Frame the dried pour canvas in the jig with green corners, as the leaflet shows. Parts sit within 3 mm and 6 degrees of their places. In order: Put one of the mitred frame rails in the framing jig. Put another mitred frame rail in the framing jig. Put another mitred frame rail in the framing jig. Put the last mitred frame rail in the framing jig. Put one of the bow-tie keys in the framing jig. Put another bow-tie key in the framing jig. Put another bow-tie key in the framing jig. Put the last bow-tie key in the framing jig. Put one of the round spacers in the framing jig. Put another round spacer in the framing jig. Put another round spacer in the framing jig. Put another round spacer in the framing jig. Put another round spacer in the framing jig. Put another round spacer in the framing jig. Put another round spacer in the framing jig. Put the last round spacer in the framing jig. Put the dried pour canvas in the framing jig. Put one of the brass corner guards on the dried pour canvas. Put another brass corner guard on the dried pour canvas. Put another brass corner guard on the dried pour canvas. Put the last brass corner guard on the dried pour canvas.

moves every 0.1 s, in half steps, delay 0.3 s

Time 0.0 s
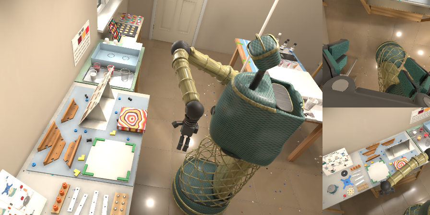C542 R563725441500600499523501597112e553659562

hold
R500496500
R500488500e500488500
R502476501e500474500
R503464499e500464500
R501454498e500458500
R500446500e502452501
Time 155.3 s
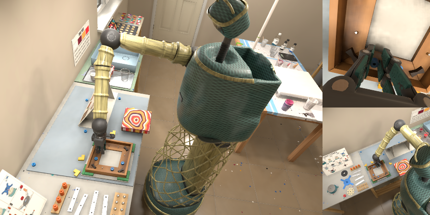C542 R449799466501600499491499400019e451650547

hold
hold
R500496500
R500476500
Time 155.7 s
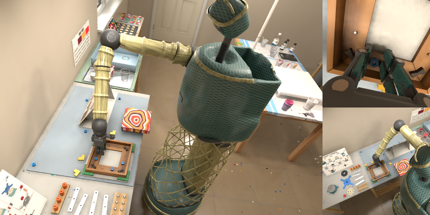C542 R449799466501600499491499400029e451651547

R501454503500498500500
R500450514500490500500
R504460531501480498500
R505480560500460496500
R505494589500442496500
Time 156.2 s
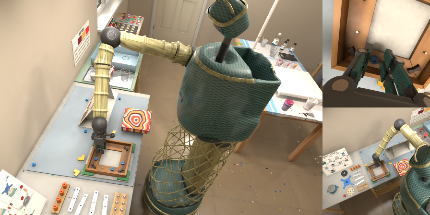C542 R449796466501600499491499400029e452647548

R506500606500432496500
R508500611502426494503
R508500611503426495500e510488582
R508500611505426496500
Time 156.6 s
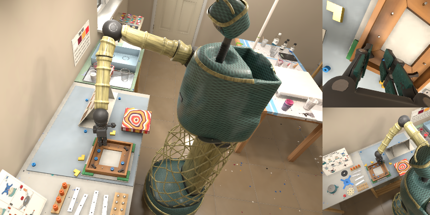C542 R450789479503600500521500402029e452643561

R508500611505424496500
R508500611505424496500
R507500613507424497500
R507500613508426498500
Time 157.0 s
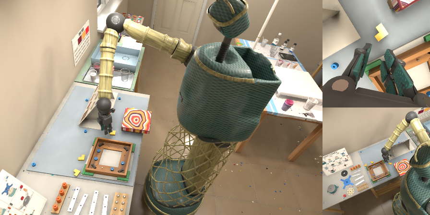C542 R452789501505600503565500424032e454640581

R508500611507426500500
R508500611507426500503
R507498613507426500500
R506498610506426502500
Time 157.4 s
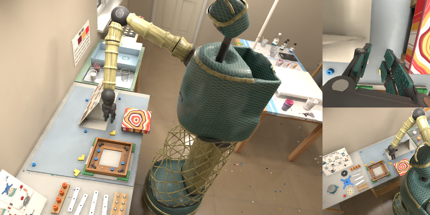C542 R453789529502599511598500478032e459636596

R506500610506426502500
R504500609505426503500
R504500609505426503500
R506500610507426504500
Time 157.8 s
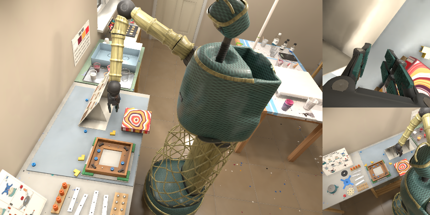C542 R455789551496599514596500528035e466629609

R506500610506426506500e548478563
R505500608503426507500e555482570
R507506594501436506500e547492560
R505516574502450504500e534506550
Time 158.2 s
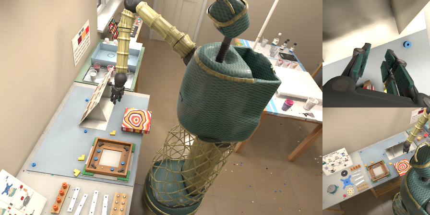C542 R456789579484598511560500580035e475622621

R502530546503468502500
R499536521502486501500
R500524507
R502508501
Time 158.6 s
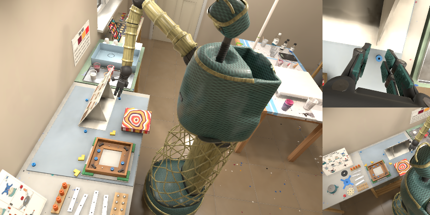C542 R458790598477597503519501598035e485621635

hold
hold
hold
hold
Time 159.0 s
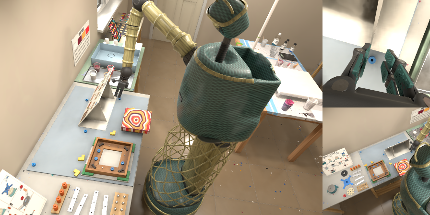C542 R458796603477597502508500600035e485626638

R498500499
hold
R499498497
hold
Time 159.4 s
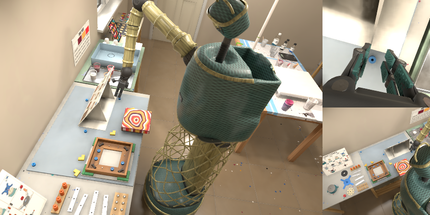C542 R458796603476597502509500600035e485626638

hold
hold
R500514496
R502528494500498500500
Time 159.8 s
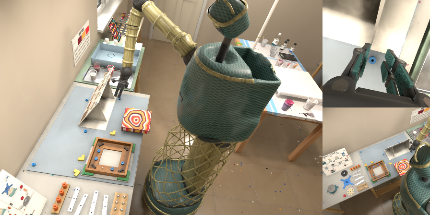C542 R458796603476597502509500600035e485626638

R502532497
R501528498
R501516498
hold
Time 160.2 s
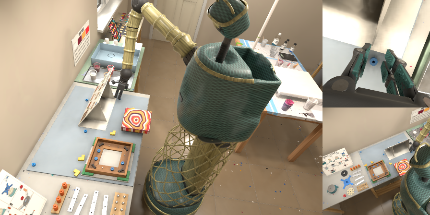C542 R458800602477597502508500600035e484629638

hold
R501500498502500501465
hold
R500500500
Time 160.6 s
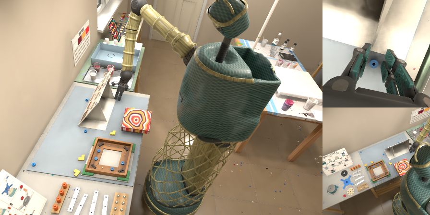C542 R458803602477597502508500600035e483633639

hold
hold
hold
hold
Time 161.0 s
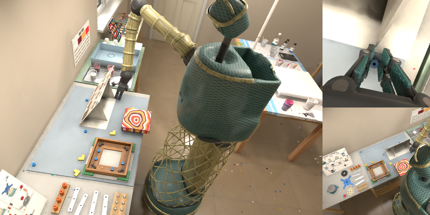C542 R458803602476597502508499600018e483634639

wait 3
R503472499
R503450495e514450492
R507448478
R510460454
R513472423
